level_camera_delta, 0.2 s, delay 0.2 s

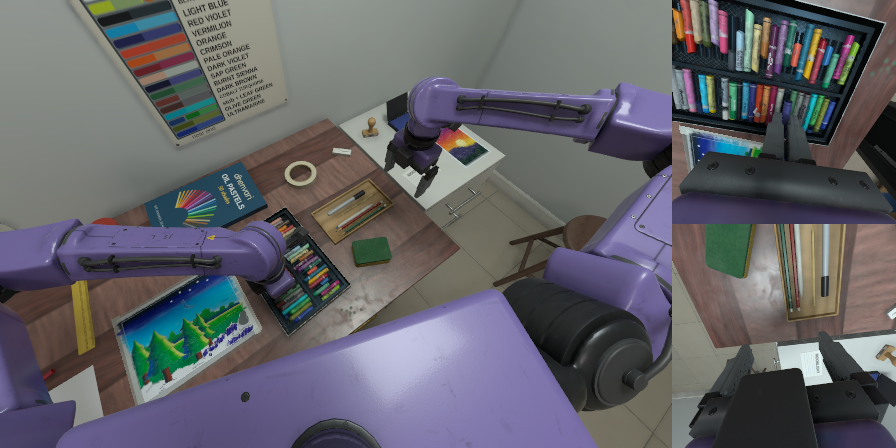R 170 493 403, 0 100 0, -63 0 78, 94. L -126 574 157, 0 100 1, 63 1 -77, 9. Base. Head -17 61. Camera 635, 0 87 49, 100 0 0

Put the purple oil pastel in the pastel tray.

R500500500500500500501 L501507500500500500497 B500500500 E500500
